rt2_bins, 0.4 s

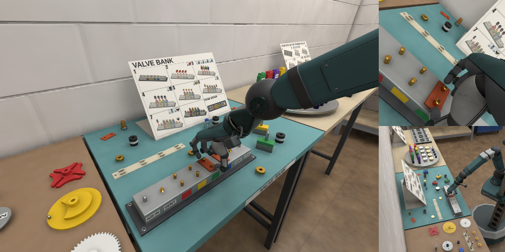R 295 516 39, -5 3 -100, 51 86 0, 32, tips 16 15 108, 16 80 110, 6 44 66. Base. Camera -78 454 360, 84 25 -47, 28 -96 -2

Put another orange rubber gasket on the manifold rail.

0 132 122 148 128 128 126 156 128 127 130 128 128 128 128 128 134 128 128 128
